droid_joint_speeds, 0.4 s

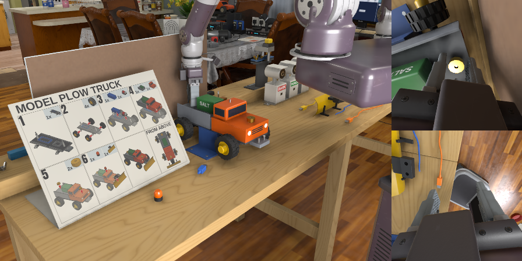R joints 28 28 34 105 2 12 17, 350 -340 970, 1 0 -100, -73 -69 -1, 66. L joints 16 52 33 59 0 37 66, 519 316 924, -1 0 -100, 99 -15 -1, 35. Torso joints 845. Base. Camera -576 747 1329, 85 -34 -40, -38 -93 -2

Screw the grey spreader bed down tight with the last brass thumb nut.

[0.00, 0.00, 0.00, 0.00, 0.00, 0.00, 0.00, 0.30, 0.00, 0.02, -0.01, -0.02, 0.00, 0.02, 0.02, 0.96, 0.000, 0.000, 0.000, 0.000]
